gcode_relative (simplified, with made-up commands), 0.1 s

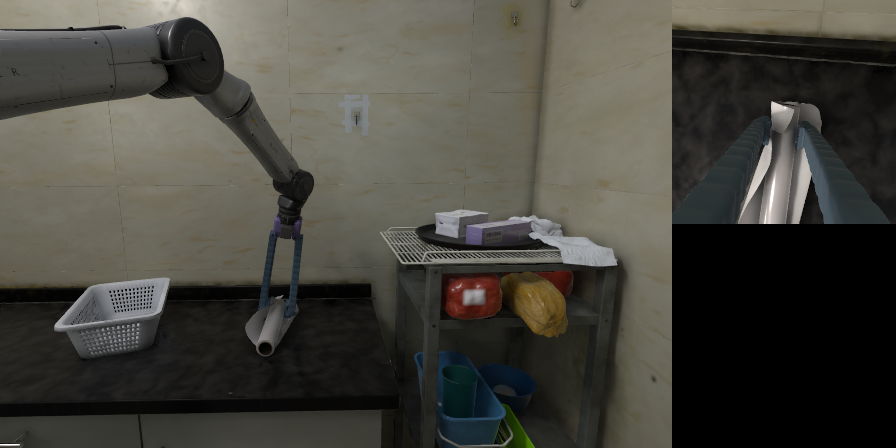R 429 -874 37, 27 -3 -96, -68 -72 -17, 47. Camera -461 -223 489, 69 -71 -17, -72 -69 -1

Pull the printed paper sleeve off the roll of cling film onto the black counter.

G91 G1 X1.5 Y2.1 Z-0.3 A-3.3 B3.1 C-0.1 S45.2
